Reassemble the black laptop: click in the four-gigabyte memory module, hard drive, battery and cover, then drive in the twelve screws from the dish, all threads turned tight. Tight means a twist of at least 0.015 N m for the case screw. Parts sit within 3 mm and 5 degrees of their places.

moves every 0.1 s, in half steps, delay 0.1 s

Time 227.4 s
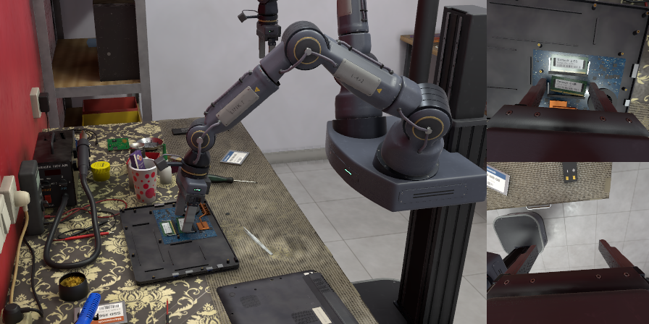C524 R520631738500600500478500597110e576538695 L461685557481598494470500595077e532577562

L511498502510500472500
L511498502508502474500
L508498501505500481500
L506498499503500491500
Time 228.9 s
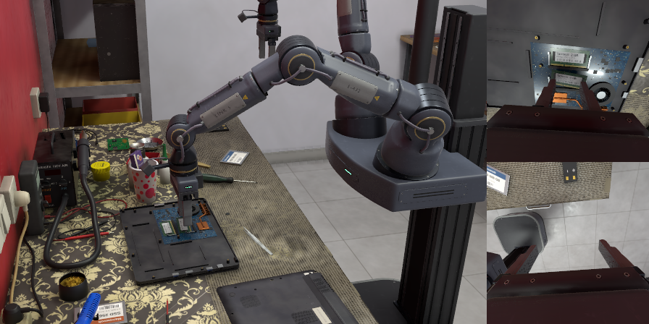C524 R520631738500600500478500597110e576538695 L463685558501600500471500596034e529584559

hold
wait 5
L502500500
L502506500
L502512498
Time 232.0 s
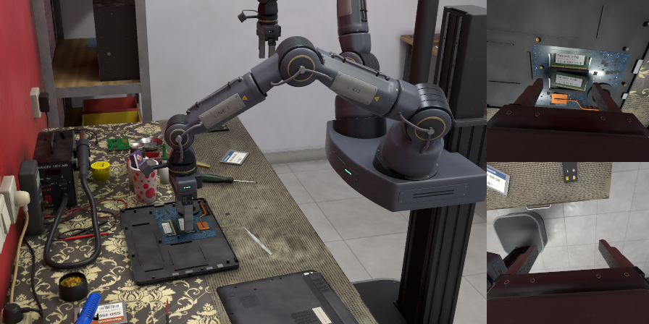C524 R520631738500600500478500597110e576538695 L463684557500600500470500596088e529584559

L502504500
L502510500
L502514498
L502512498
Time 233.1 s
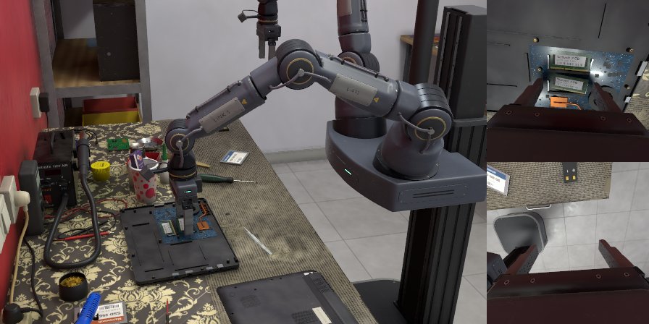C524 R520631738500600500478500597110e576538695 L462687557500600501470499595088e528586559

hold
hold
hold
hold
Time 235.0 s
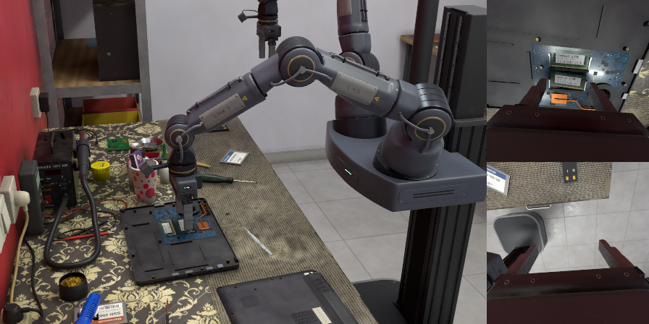C524 R520631738500600500478500597110e576538695 L463685557501600500470500596077e529584559

L500498498497500509460
L497498496493500519460
L495498495492500526460
L493500495492500528500
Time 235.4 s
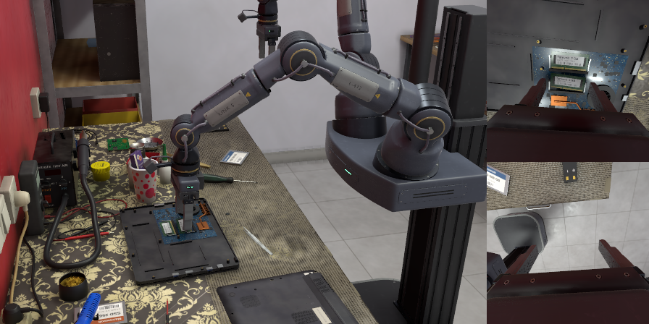C524 R520631738500600500478500597110e576538695 L462685557489599496470500596067e531579560

L493498497494500523460
L497496496495500517471
L500498498496500511500
hold
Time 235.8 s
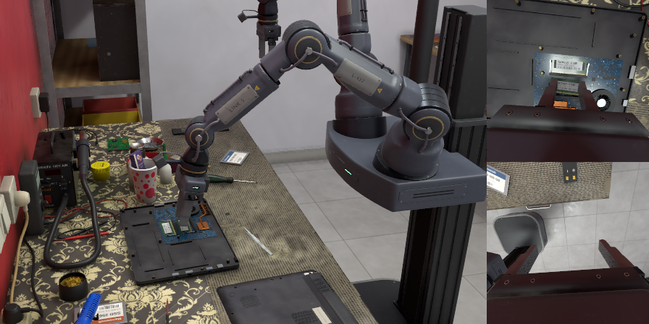C524 R520631738500600500478500597110e576538695 L460685556476597492470500596027e533575563

L502498500
hold
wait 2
L502506500
L502512500
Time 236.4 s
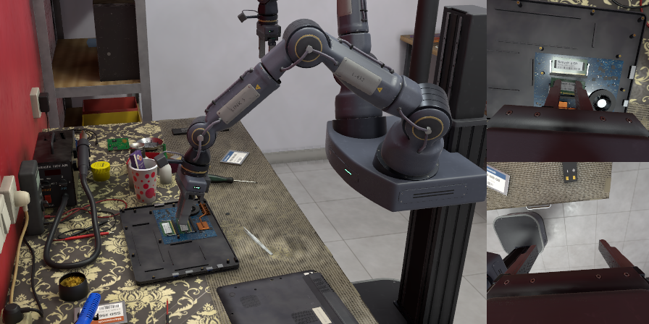C524 R520631738500600500478500597110e576538695 L460685557475597492470500596024e533575563

L504512499
L506506499
L508502501
L510500500
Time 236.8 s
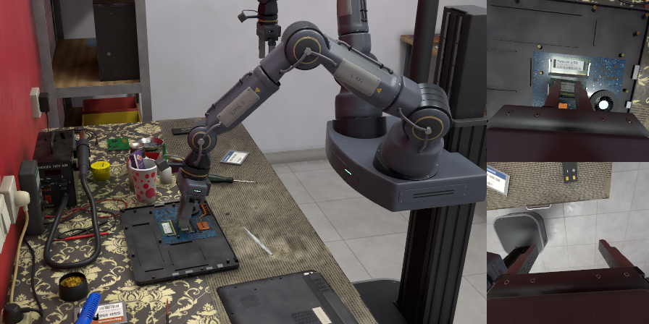C524 R520631738500600500478500597110e576538695 L461687557475597492470500595024e533576563

L508496501
L506490501502500498500
L504490499503500493500
L504492499504500487500
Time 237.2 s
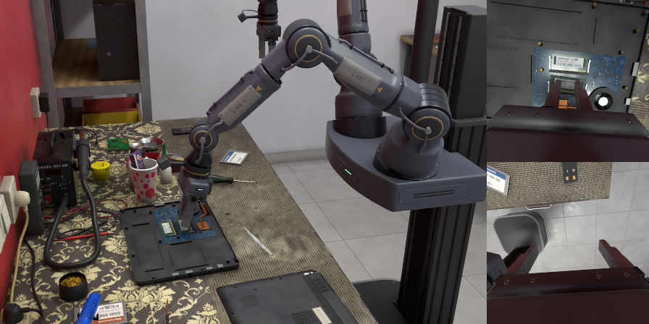C524 R520631738500600500478500597110e576538695 L462686557477597493470500595024e533575563

L504496499507500479500
L504496499508500472500
L506496499508500472500
L506496501507500481500
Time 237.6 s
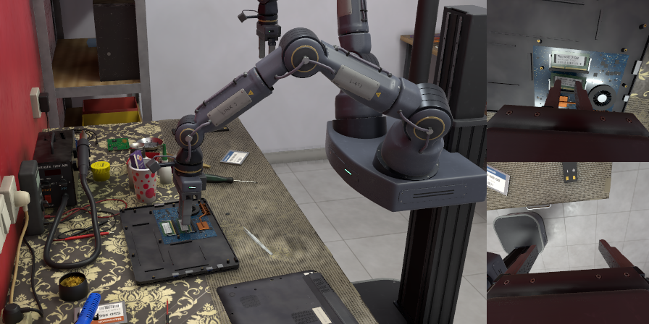C524 R520631738500600500478500597110e576538695 L463685557495600498470501595024e530582560

L504498501504500489500
hold
hold
L502498498
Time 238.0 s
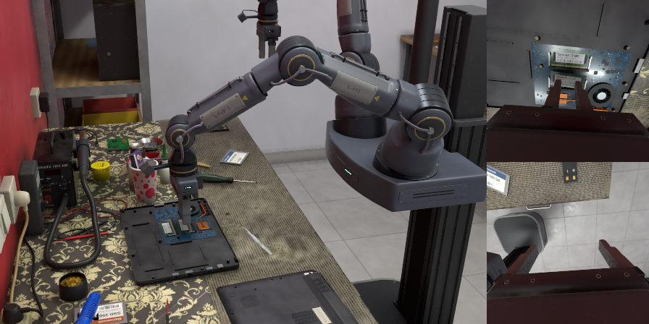C524 R520631738500600500478500597110e576538695 L463685558500600500470500595024e529584559

L502498498500500502500
L497500496498500511500
L493502497495500519500
L491504495492500526500
L491504495490500528500
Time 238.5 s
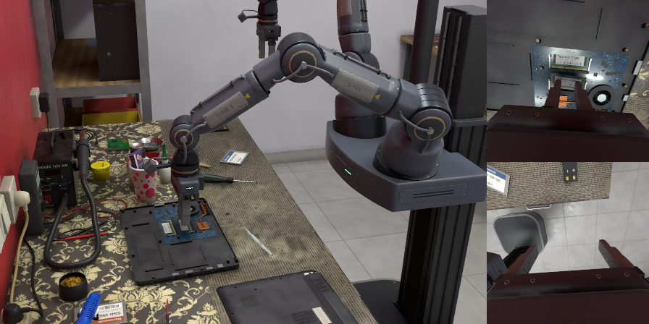C524 R520631738500600500478500597110e576538695 L462685557491600497470500595024e531580560

L491500497494500523500
L495500497496502515500
L500504498497500509500
L502508498
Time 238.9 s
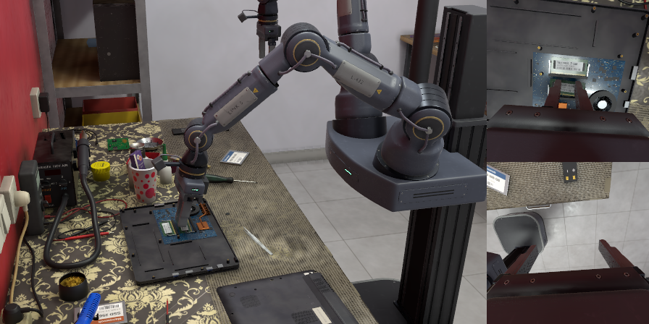C524 R520631738500600500478500597110e576538695 L460686556476597493471500596024e532577563

hold
L502502498
hold
hold
L504502499
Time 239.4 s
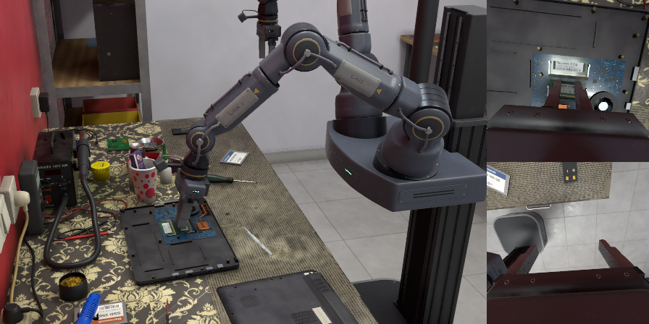C524 R520631738500600500478500597110e576538695 L460687557476597493470500596024e532577563

L508502501
L510502500
L512502502
hold
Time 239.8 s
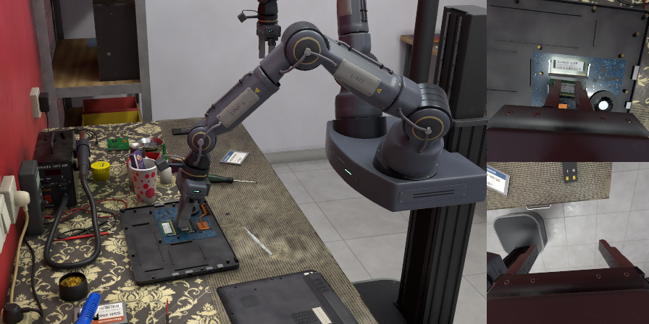C524 R520631738500600500478500597110e576538695 L461687557475597492470500595024e532576563

hold
hold
L500496498
L493490495
L480490491
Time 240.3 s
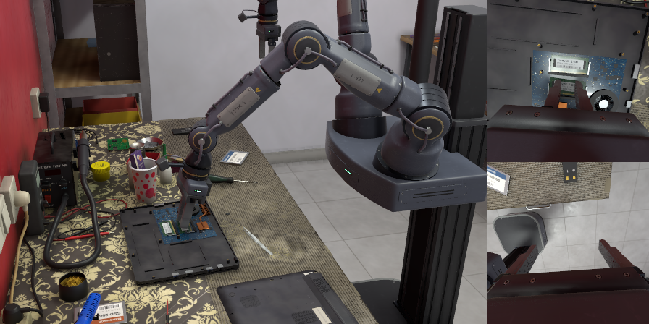C524 R520631738500600500478500597110e576538695 L461686557476597492470500595024e532576563

L472496490
L478504491
L491508495
L502508500
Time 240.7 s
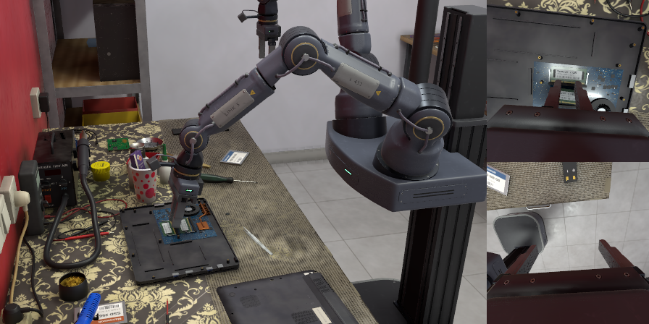C524 R520631738500600500478500597110e576538695 L456687555476597492470500595024e531580562

L506502501
L508500501
L508498501
hold
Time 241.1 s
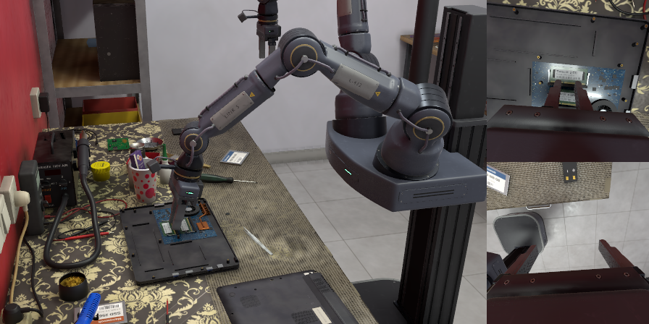C524 R520631738500600500478500597110e576538695 L457688555476597492470500595024e531580562

L504498499
hold
hold
L502490500500500500540
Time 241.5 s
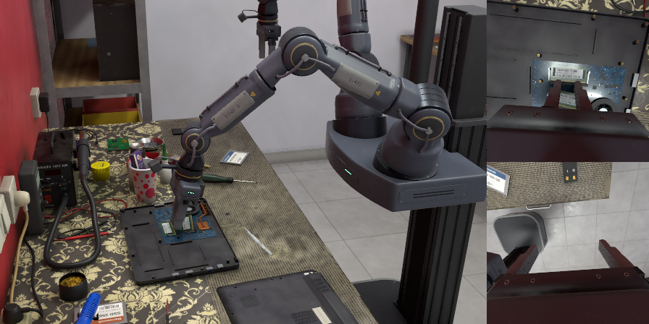C524 R520631738500600500478500597110e576538695 L457687556476597492470500595024e531579562

L502484500502500498540
L504486499503500491540
L508492501505500483540
L512494502506500477534
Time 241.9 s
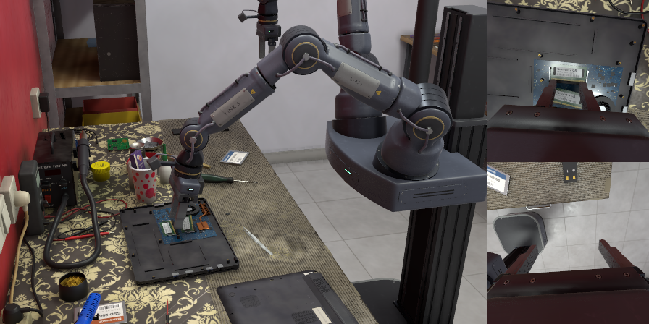C524 R520631738500600500478500597110e576538695 L458685556480598494470500595055e531580561

L514492502508500474500
L512492502508500476500
L511494502507500483500
L508496501503500491500
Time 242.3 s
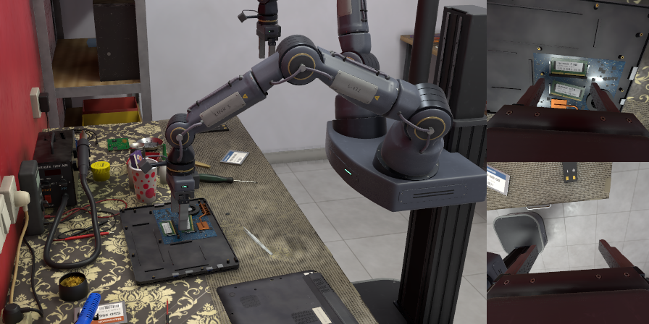C524 R520631738500600500478500597110e576538695 L460684556498600499470500596082e528585559

hold
hold
hold
L519498505503500491468
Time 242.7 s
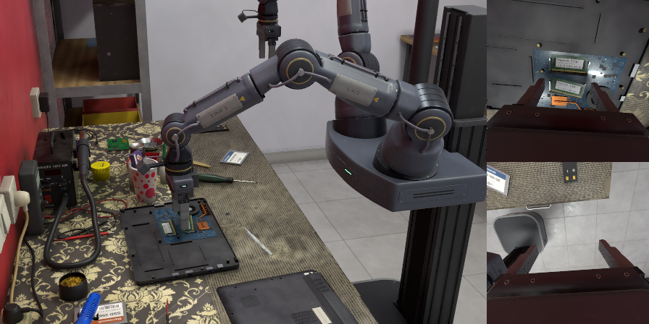C524 R520631738500600500478500597110e576538695 L460684557500600500470500596082e528586559

L538496510506500485500
L547498513507500483500
L545498513505500483500
L536502510504500485500
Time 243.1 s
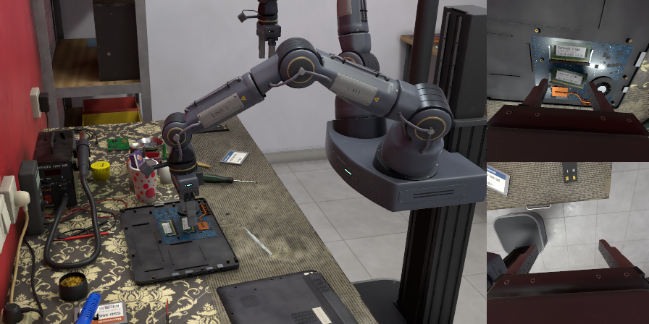C524 R520631738500600500478500597110e576538695 L468683559511599503470500596056e529585558

L528506508504500489500
L517514503
L506516499
L502510498
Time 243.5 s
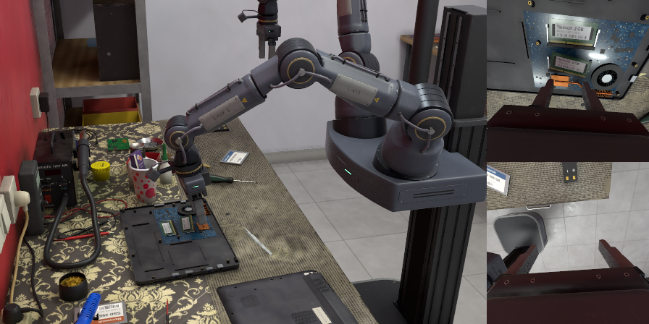C524 R520631738500600500478500597110e576538695 L472685560517598505470500596050e528586558

L502502498
hold
hold
L500500498
L495500497
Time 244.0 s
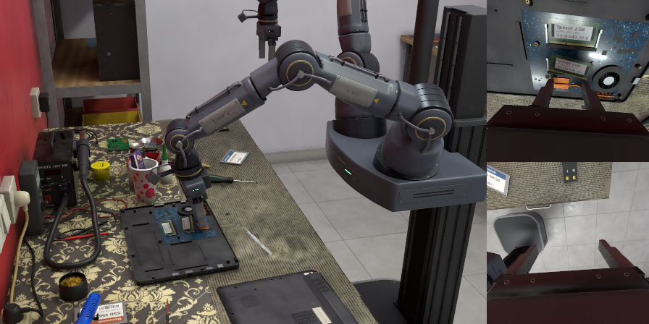C524 R520631738500600500478500597110e576538695 L472686560517598505470500596050e528586558

L493500497
L493500497
L497500496
L497500496
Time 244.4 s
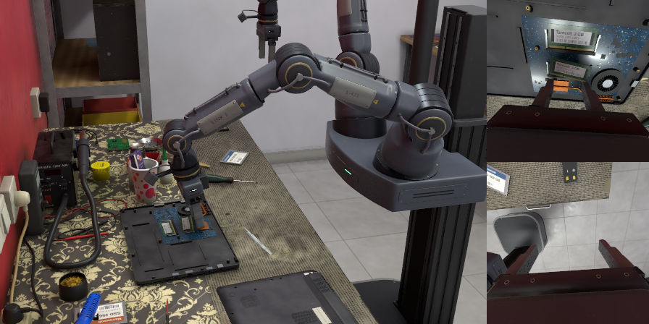C524 R520631738500600500478500597110e576538695 L471687560517598505470500596050e528588558

L496500499
L498500498
hold
hold
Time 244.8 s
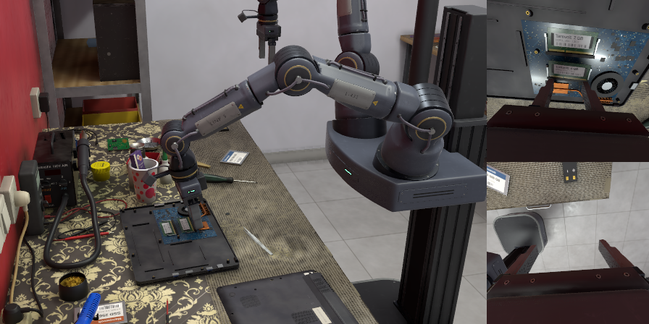C524 R520631738500600500478500597110e576538695 L470687560517598505470500596050e527589558

hold
L500492500498500502500
L498484498499500504500
L487486494498500511500
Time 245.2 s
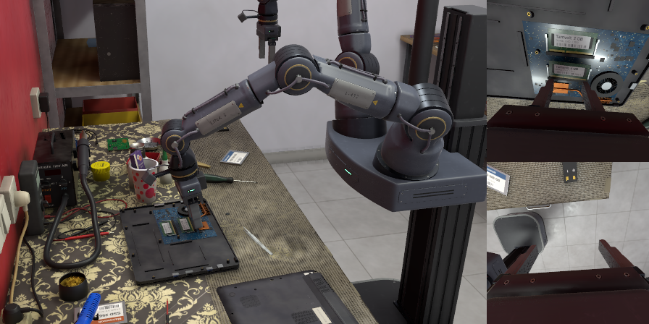C524 R520631738500600500478500597110e576538695 L469685560516599505470500596050e528588558

L476494490495500517500
L472494488493500521500
L474494490493500519500
L487496494496500511500
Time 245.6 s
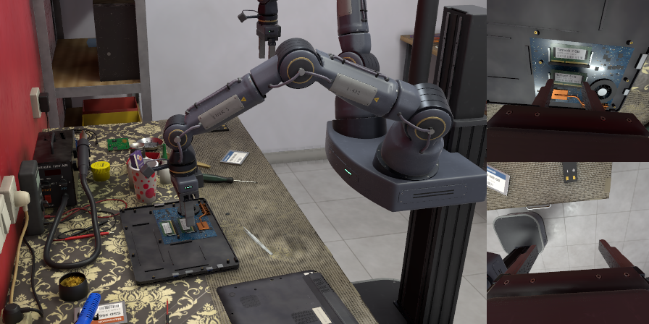C524 R520631738500600500478500597110e576538695 L463684558502600500470500596050e529584559

L496498499
L502498498500500502500
hold
L502498500
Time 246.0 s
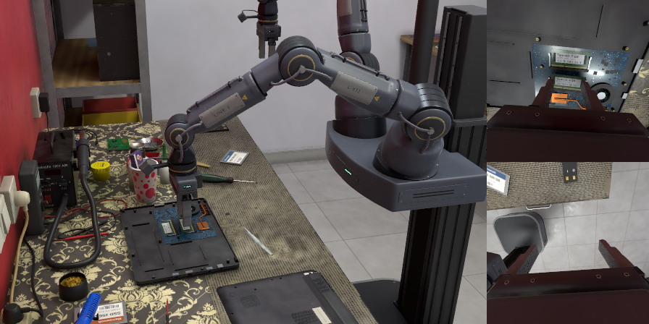C524 R520631738500600500478500597110e576538695 L463684557500600500471500596050e529584559

L502498500500500500534
hold
hold
hold
hold
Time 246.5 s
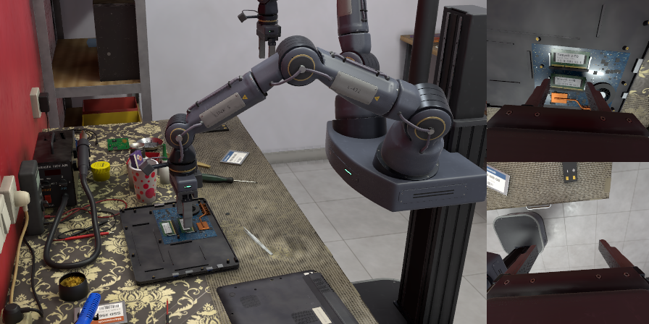C524 R520631738500600500478500597110e576538695 L463684557501600500471500596079e529584559

hold
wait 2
L502504500
L504512499
L504514499
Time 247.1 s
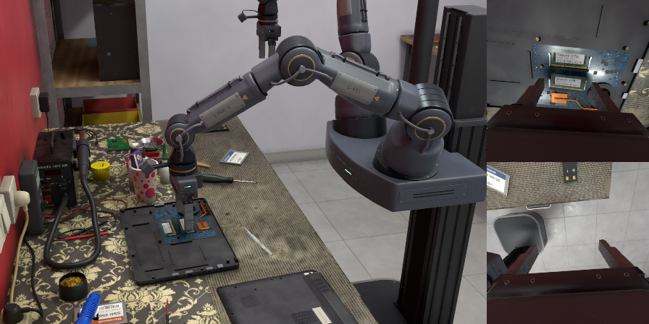C524 R520631738500600500478500597110e576538695 L463685557500600500471500596084e529584559

L504512499
L504506499
hold
hold
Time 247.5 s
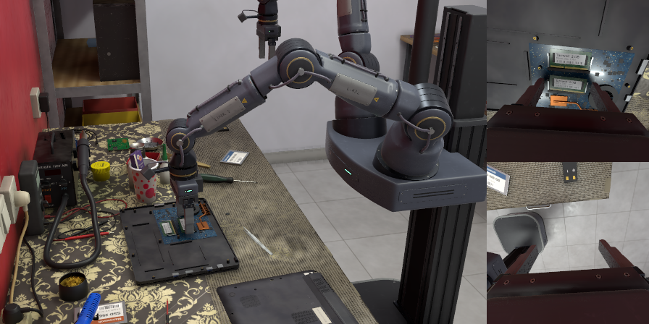C524 R520631738500600500478500597110e576538695 L463687558500600500470500596084e529585559

L502500498500500500484
hold
hold
hold
hold
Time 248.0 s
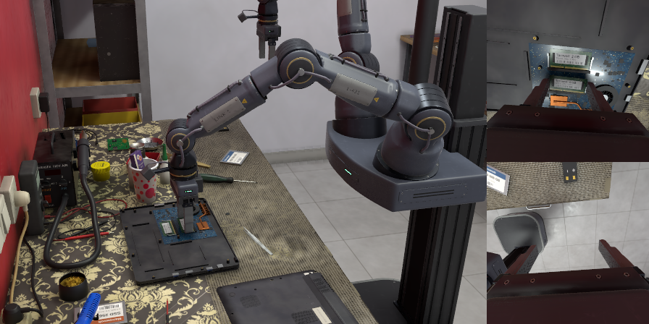C524 R520631738500600500478500597110e576538695 L463687557500600500470500596068e528585559

hold
hold
hold
L502500500500500500509
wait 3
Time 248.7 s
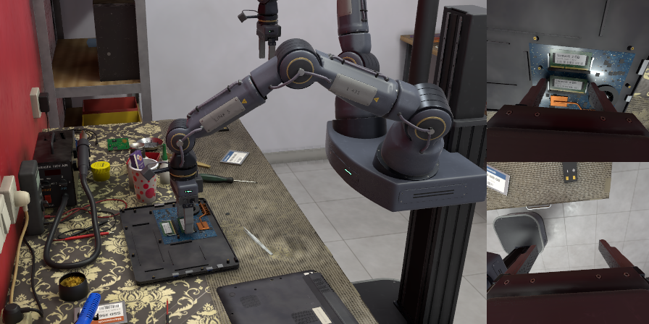C524 R520631738500600500478500597110e576538695 L463687557501600500470500596077e528586559

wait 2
L504486499
L504476499
L502480500
hold
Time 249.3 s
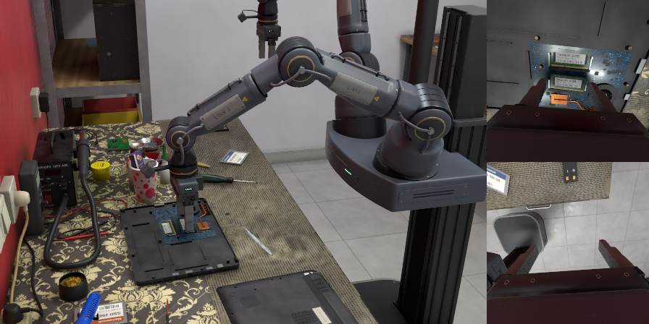C524 R520631738500600500478500597110e576538695 L463685558500600500470500596077e529584559

hold
L502498498500500500495
hold
hold
